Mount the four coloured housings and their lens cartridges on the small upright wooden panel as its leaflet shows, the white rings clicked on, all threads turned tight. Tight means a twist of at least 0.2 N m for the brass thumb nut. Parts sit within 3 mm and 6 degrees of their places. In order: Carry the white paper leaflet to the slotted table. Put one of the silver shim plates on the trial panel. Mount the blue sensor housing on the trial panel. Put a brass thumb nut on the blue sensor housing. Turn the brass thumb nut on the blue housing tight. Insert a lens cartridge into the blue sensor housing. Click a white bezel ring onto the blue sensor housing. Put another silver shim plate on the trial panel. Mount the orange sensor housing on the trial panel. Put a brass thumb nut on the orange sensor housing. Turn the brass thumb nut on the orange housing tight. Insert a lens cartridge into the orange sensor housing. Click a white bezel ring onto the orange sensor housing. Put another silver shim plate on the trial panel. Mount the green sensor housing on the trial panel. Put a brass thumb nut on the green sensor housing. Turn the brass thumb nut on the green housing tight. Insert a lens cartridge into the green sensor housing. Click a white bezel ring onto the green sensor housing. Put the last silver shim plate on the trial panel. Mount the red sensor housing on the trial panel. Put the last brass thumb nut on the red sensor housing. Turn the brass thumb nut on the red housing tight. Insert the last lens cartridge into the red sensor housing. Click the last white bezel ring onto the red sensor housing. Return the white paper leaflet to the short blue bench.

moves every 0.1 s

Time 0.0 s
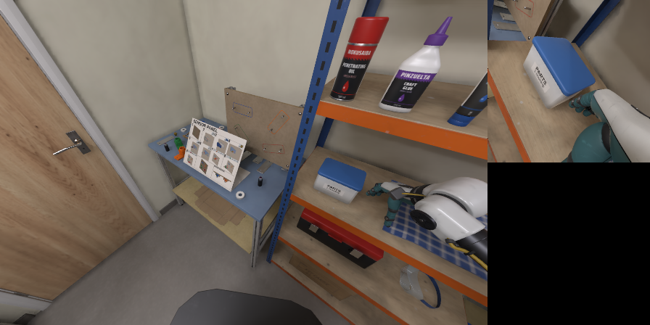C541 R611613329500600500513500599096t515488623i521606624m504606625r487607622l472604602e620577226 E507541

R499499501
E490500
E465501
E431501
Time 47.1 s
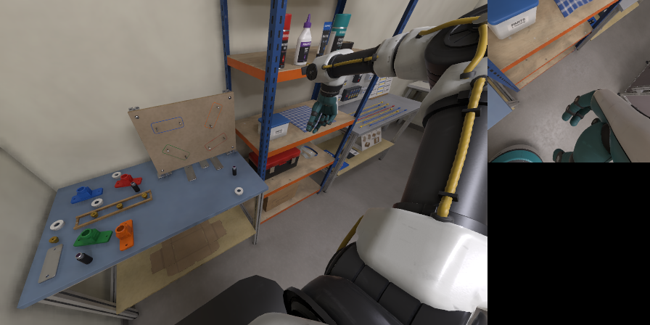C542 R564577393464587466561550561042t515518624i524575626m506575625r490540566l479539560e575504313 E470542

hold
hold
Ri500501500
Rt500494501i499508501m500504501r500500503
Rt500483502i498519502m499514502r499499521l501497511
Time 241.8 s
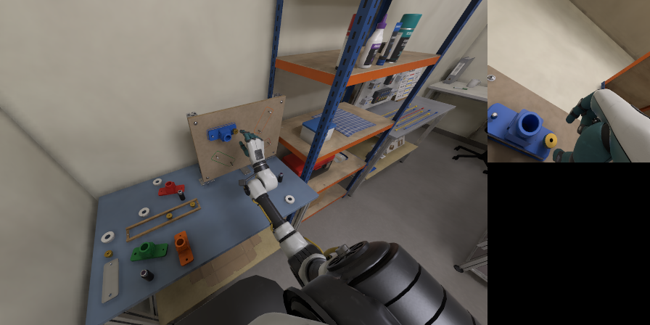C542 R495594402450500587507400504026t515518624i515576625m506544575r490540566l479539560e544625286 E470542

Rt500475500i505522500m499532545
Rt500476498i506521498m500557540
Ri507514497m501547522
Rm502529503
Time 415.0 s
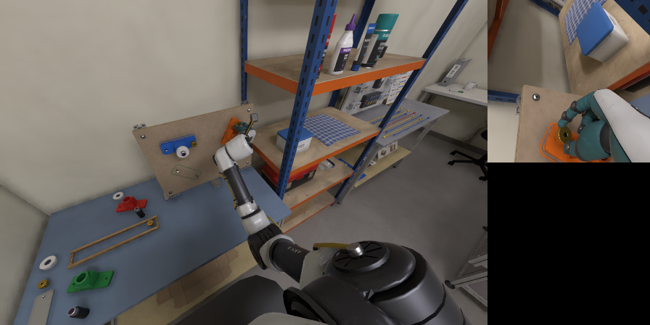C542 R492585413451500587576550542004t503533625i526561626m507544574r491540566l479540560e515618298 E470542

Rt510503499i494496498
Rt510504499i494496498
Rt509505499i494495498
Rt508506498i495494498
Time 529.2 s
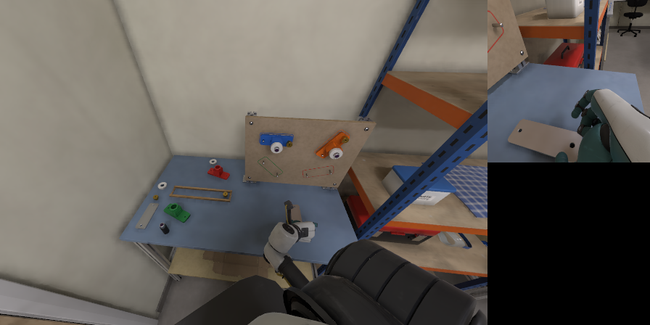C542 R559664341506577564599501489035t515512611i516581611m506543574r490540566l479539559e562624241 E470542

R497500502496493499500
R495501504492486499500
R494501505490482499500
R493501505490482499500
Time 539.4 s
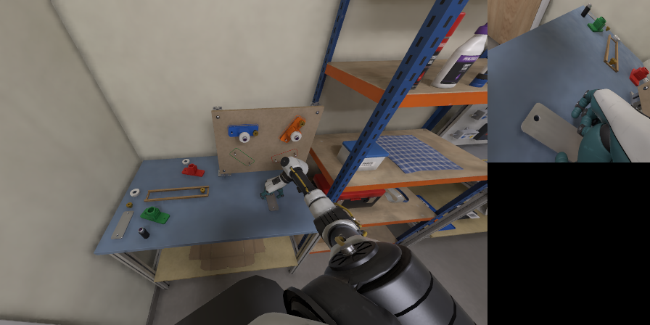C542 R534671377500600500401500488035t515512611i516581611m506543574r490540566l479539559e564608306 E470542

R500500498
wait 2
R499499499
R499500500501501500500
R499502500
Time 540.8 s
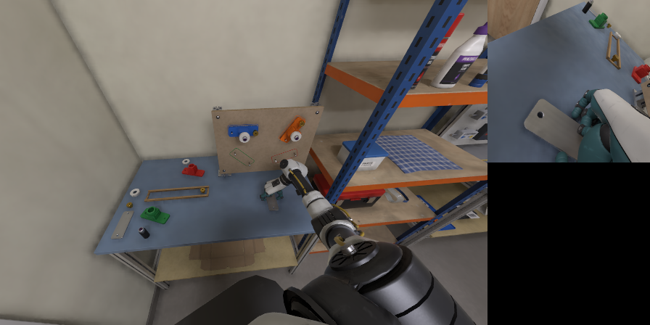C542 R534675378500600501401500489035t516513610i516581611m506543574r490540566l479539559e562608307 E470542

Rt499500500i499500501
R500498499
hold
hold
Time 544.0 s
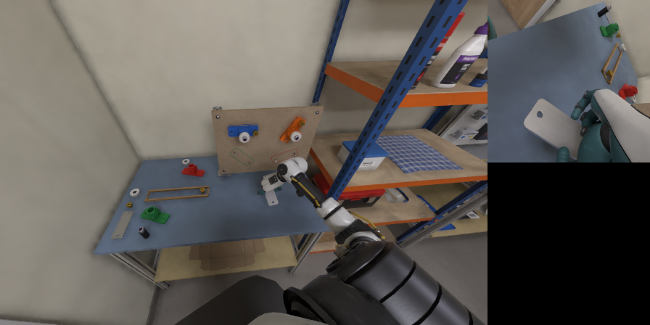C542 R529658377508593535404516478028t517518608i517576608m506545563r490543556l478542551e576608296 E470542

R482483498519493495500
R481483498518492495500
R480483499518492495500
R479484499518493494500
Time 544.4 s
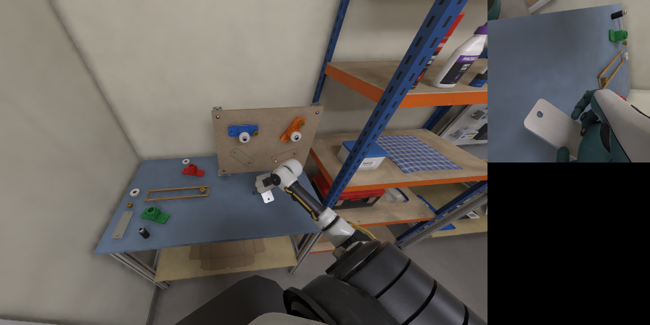C542 R522651378509581557408529474028t517518608i517576608m506545563r490543556l478542551e575612290 E470542

R478485500519493494500
R478485501519493494500
R478486502519493495500
R479486502518493495500
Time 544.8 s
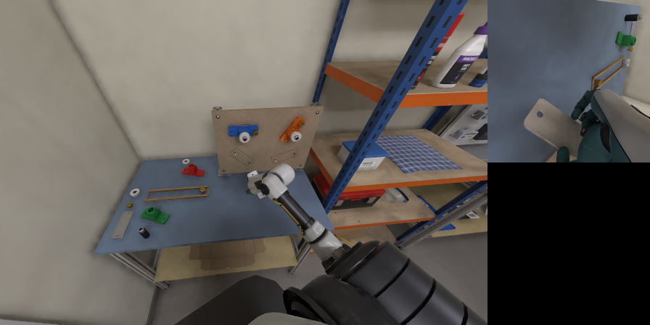C542 R514645380508564577413542475028t517518608i517576608m506545563r490543556l478542551e566620284 E470542

R479488503518493495500
R480488504519493494500
R481489505519493494500
R482490505519493494500
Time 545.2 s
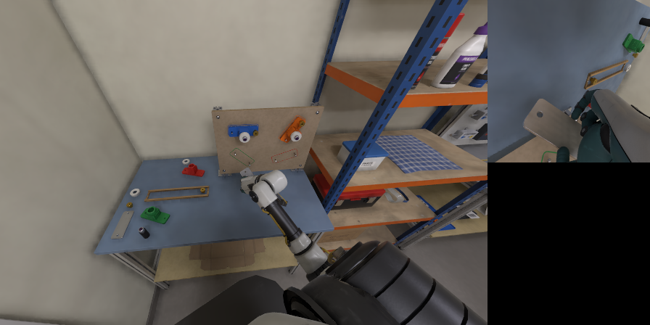C542 R507641382504542591419554478028t517518608i517577608m506545563r490543556l478542551e555626277 E470542

R483492506519492494500
R485494507519492494500t499516494
R487495509519493494500
R490496510518493495500
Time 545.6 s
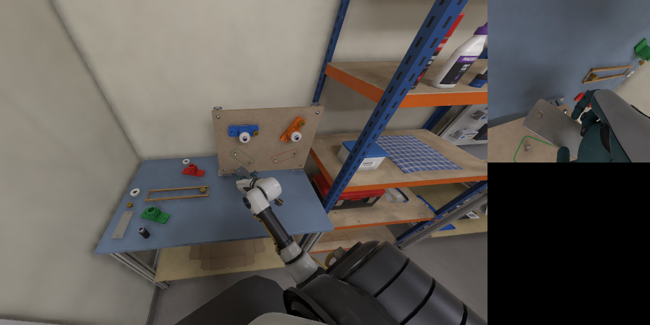C542 R501638386497518598425565486028t517518608i517577608m506545563r490543556l478542551e547629272 E470542

R492497512518493495500
R494498518515494496500
R495499523510496497500
R497498519505498498500
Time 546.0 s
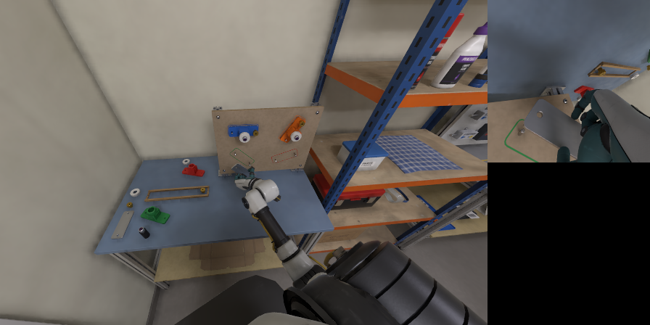C542 R499637394491501600429571493028t516518608i517577608m506545563r490543556l478542551e545629274 E470542

hold
hold
hold
hold
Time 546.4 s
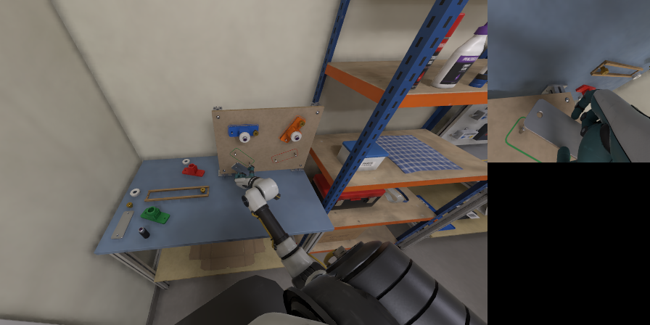C542 R499637394490501600430571493028t516518608i517577608m506545563r490543556l478542551e545628275 E470542

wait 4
R499499499
hold
hold
hold
R497497513499501500500
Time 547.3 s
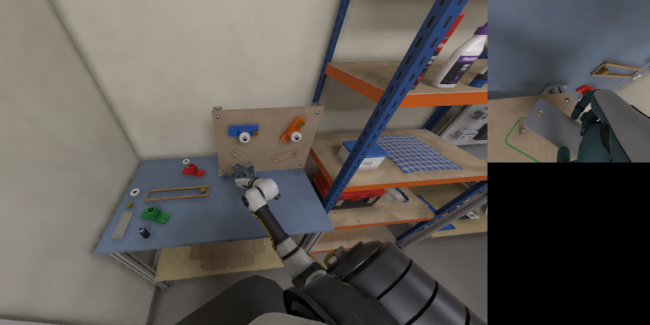C542 R499637394490501600430571493028t516518608i517577608m506545563r490543556l478542551e545629275 E470542

R496496528498502500500
R496495538498503500500
R496496536498502499500
R497497523
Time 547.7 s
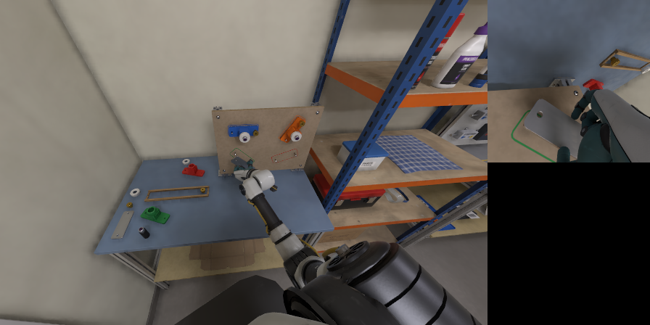C542 R498637407493503600430571493028t516518608i517577608m506545563r490543556l478542551e540626286 E470542

R499497509499501500500
R500498498
hold
hold
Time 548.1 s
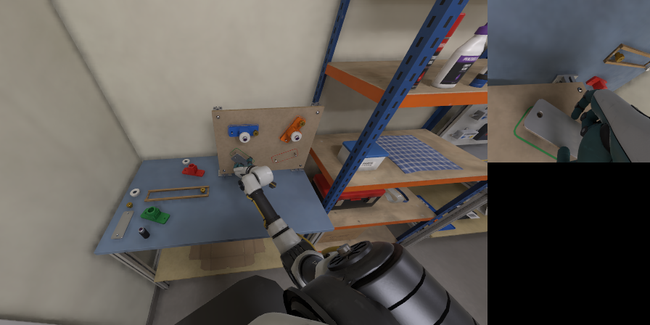C542 R497636409494504600430571493028t516518608i517577608m506545563r490543556l478542551e539625288 E470542

hold
hold
hold
R500499501501499500500
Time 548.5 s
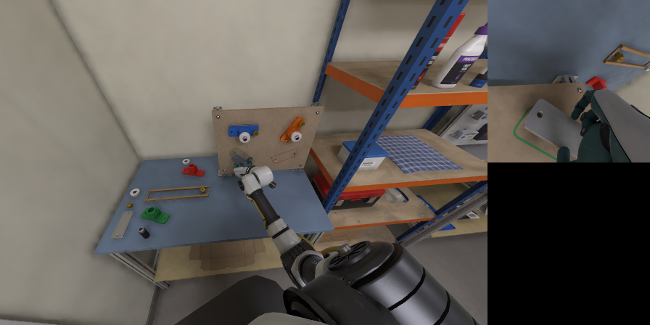C542 R497636409494504600430571493028t516518608i517577608m506545563r490543556l478542551e539625288 E470542

R500499503502499501500
R499499503502499501500
R499498503
R499498503
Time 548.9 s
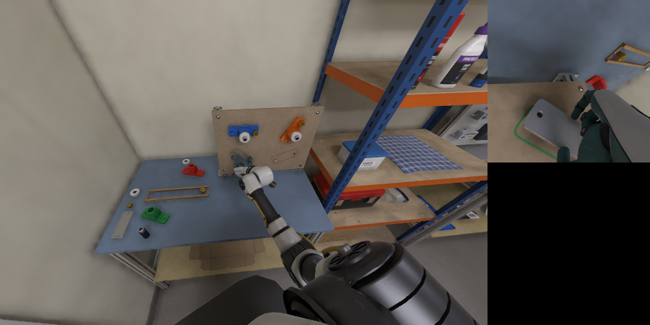C542 R497637411493502600429570493028t516518608i517577608m506545563r490543556l478542551e539625289 E470542

R499498503
R499498502
R499498502
R499498502
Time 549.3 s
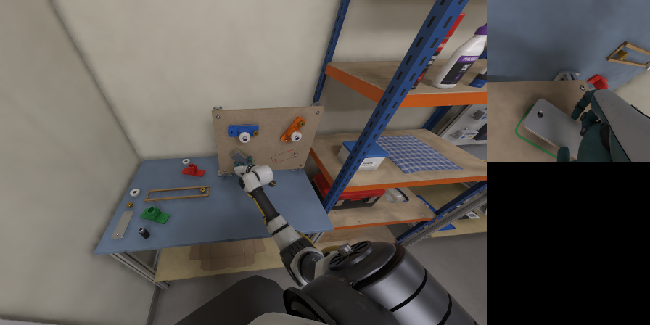C542 R497637412493502600429570493028t516518608i517577608m506545563r490543556l478542551e538624290 E470542

R499498502
R499498502
R499498502
hold
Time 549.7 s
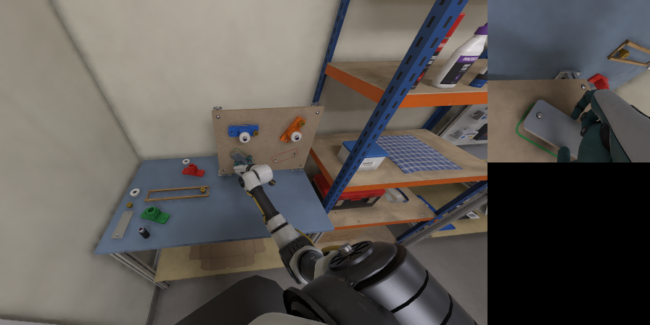C542 R497637413493502600429570493028t516518608i517577608m506545563r490543556l478542551e538624291 E470542

hold
hold
hold
R499497499499501500500
hold
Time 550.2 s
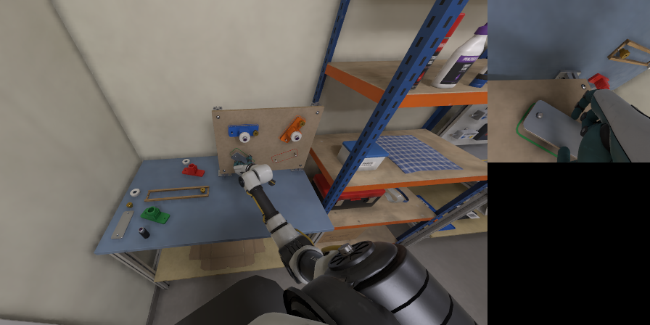C542 R497637413493503600429570493028t516518608i517577608m506545563r490543556l478542551e538624292 E470542

R500497499499502500500
hold
R500497498499501500500
hold
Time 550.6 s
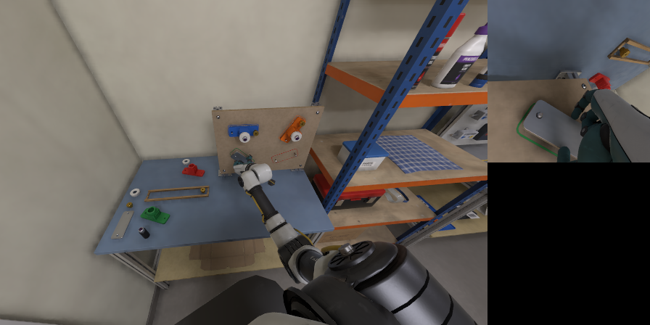C542 R497636413495504600429570494028t516518608i517577608m506545563r490543556l478542551e537623292 E470542

R499498499499501500500
hold
R498499499499501499500
hold
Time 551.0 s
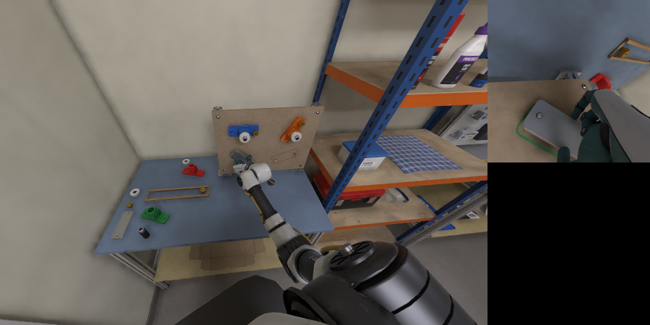C542 R497637414496505600429571494028t516518608i517577608m506545563r490543556l478542551e536623292 E470542

R499498498499501500500
hold
hold
R500498499499501500500
hold
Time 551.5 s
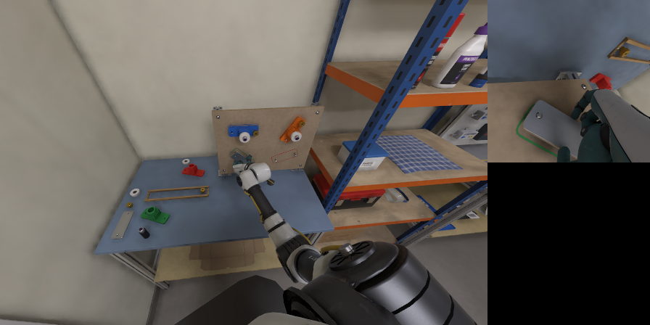C542 R497637413497506600429570493028t516518608i517577608m506545563r490543556l478542551e536623292 E470542

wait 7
R500497498
hold
hold
hold
R499498500
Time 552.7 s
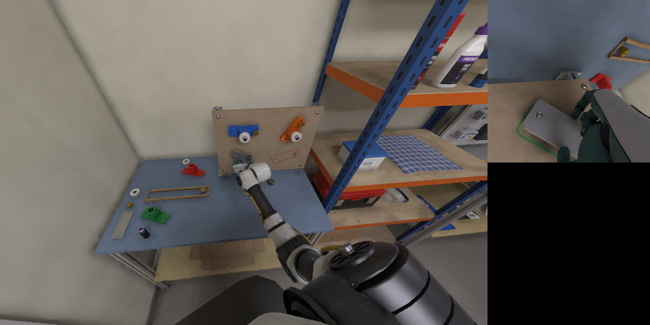C542 R497636413498507600429570493028t516519608i517577608m506545563r490543556l478542551e536623292 E470542

R499498501
R499497503
R499497505
R499497506
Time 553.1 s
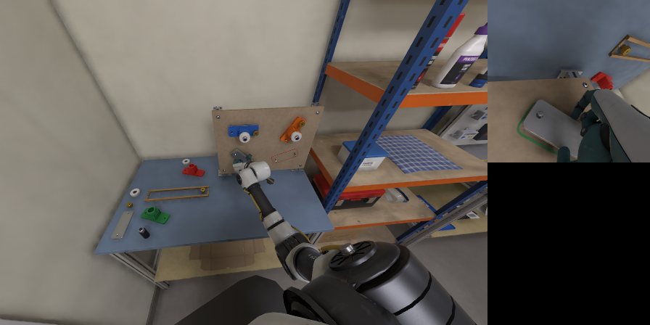C542 R497636415498507600429570493028t516519608i517577608m506545563r490543556l478542551e535623293 E470542

R499498505
R499498505
R499498505
R499497505
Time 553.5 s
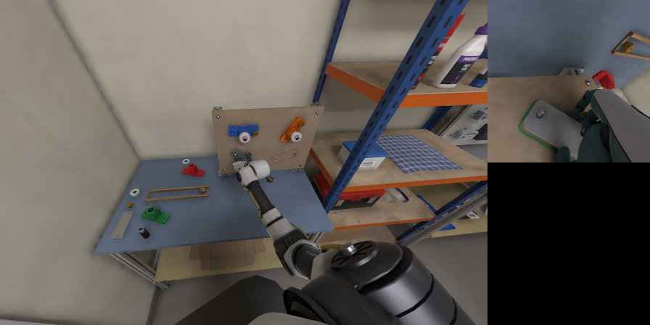C542 R497636418498507600429570493028t516519608i517577608m506545563r490543556l478542551e534622296 E470542

R499498504
R499498503
R500498499
hold
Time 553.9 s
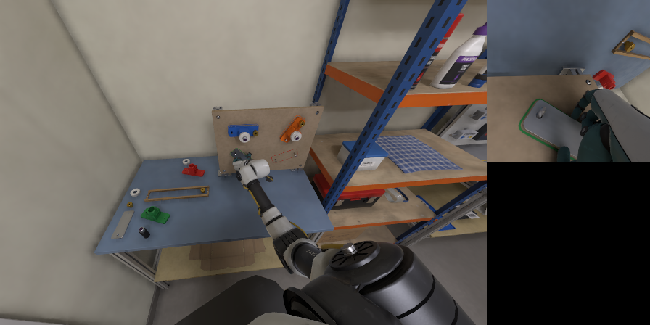C542 R497636419498507600429570493028t516519608i517577608m506545563r490543556l478542551e534621297 E470542

hold
hold
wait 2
Rt500508497i501491498
Rt499500500i500499500
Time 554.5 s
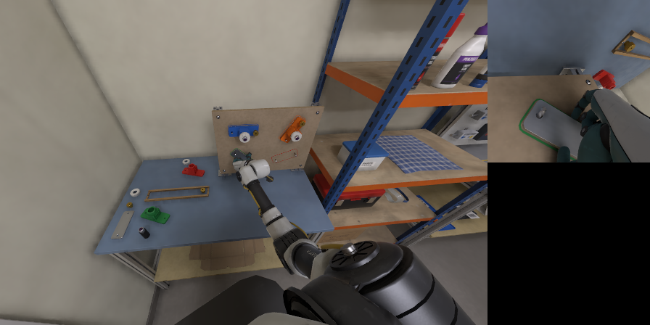C542 R497636418498507600429570493028t516519607i517577609m506545563r490543556l478542551e534621296 E470542

Rt500498501i500502504
Rt499496502i499503506
hold
hold
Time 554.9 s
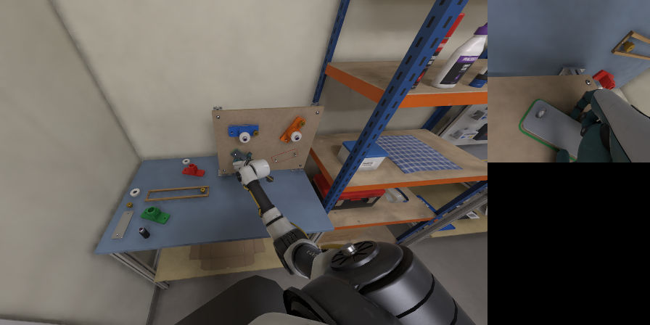C542 R497636418498507600429570493032t515515609i516579614m506545563r490543556l478542551e534621296 E470542

Ri500502502
R499498500
R499498499
R499499499i500502501
R500499497i500502501
R500499495
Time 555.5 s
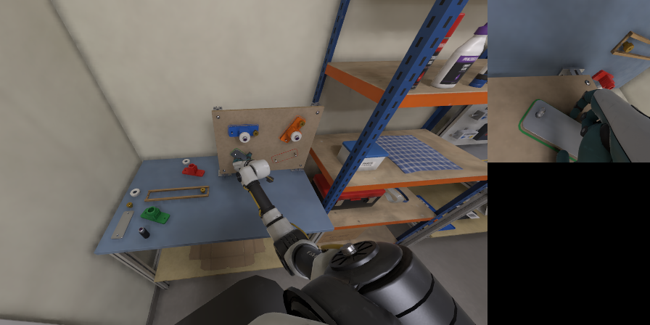C542 R497636417498507600429570493034t515515609i516582615m506545563r490543556l478542551e534622296 E470542

R501499488
R501498479t500498502i500499497m500499505r500499502l500500502
R502499472i499499497m500499506r500498506l501498505
R502498469m500500506r500498504l501496505
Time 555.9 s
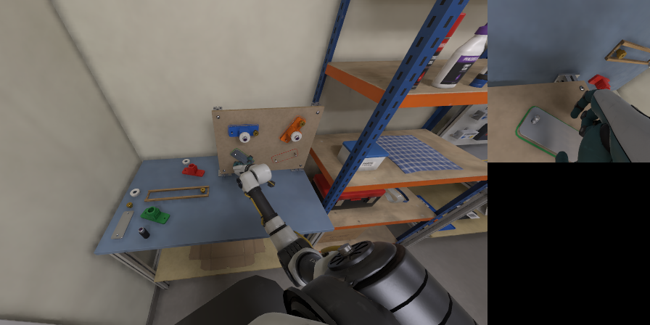C542 R498636409498507600429570493035t515513611i516581613m506544568r490542560l478541554e537624290 E470542

R502498474m500500506r501497504l501498505
R501498485m500499505r500498504l500500503
Rm500499504l500500503
Rr500500502
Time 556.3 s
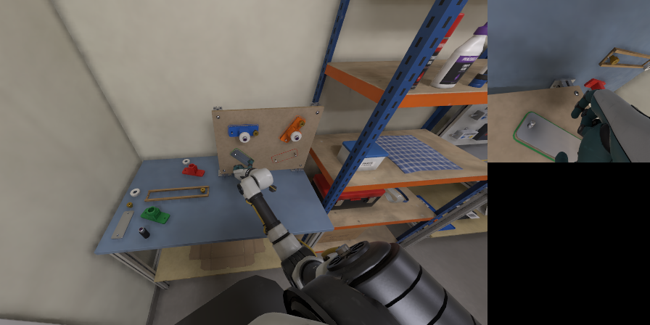C542 R498636404498507600429570493035t515512611i515581612m506543574r490539564l478539559e539626285 E470542

Rr500501502
hold
hold
Rt500499501i500501501m500500501
Rt501495506i501507507m499501512
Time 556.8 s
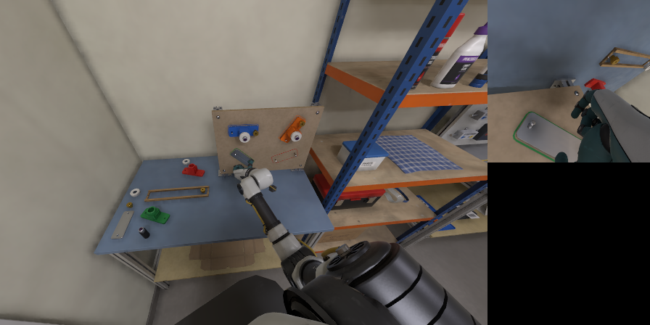C542 R498636404498507600429570493036t515512612i515582613m506543575r490540566l478539559e539626285 E470542

Rt502488511i503516512m499513534
Rt501481511i505519510m499544547
Rt498482505i506513504m501557536
Rt500488500i503507500m501547515
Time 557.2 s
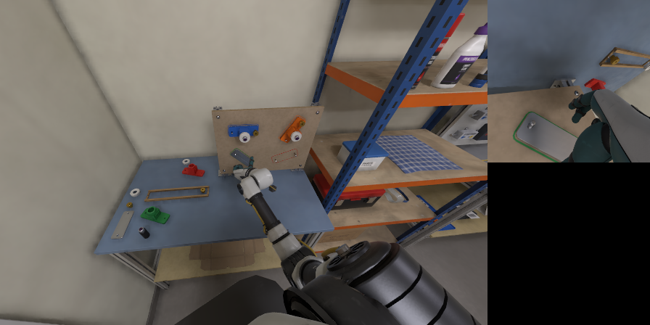C542 R498636404498507600429570493091t515491624i521603625m505591626r490540566l478539559e539626285 E470542

Rt499495499i504503499m501524501
hold
Ri502501500
R499498495499501501500t500511501i500485501m500488500
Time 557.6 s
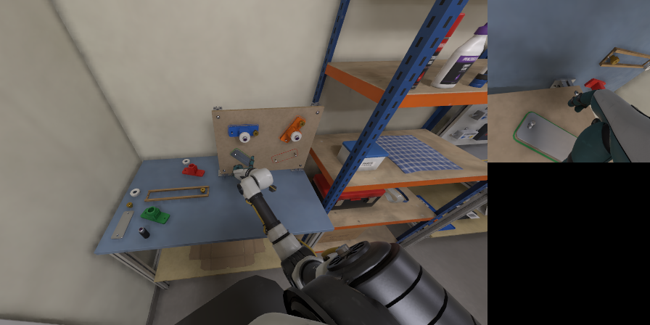C542 R498636404498507600429570493096t515488623i524606624m506605625r490540566l478539559e539626285 E470542

R500498487497504503500t500511501
R499498483494507506500t500514501i500487500m500488500
R498497487492510509500t500511500m500490500
R496497493491512511500t500506500i500495500m500495500
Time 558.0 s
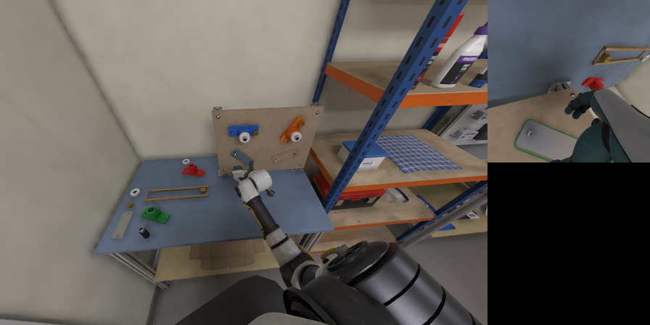C542 R498636400507516599422563495069t515505624i524589625m506589625r490540566l478539559e537627282 E470542

R495497496490513511500t500505500i500496500m500495500
R495498496489513511500t500507500i500495500
R494497496489513512500t500501500i500499500m501500500
R494497495489513512500m500499500
